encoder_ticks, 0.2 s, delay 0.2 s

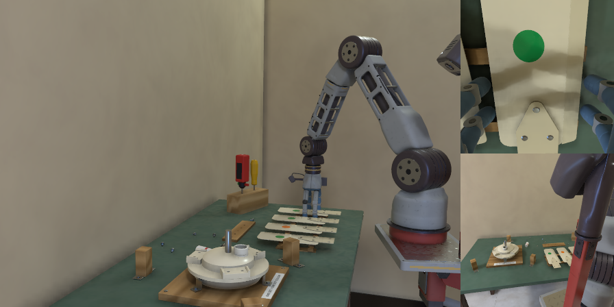R joints 48 29 126 0 26 52, 589 -326 824, 0 0 -100, -18 -98 0, 99, tips 18 -57 147, 18 58 146, -18 58 146, -18 -57 147. Torso joints 365. Base. Camera 702 1385 1264, 11 -99 -13, -99 -11 0
2597,2376,3477,2046,2340,2642,99,18,-57,147,18,58,146,-18,58,146,-18,-57,147,365,0,0,2048

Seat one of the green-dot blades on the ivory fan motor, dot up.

2597,2381,3479,2046,2332,2642,95,18,-52,147,18,54,147,-18,54,147,-18,-54,147,365,0,0,2048
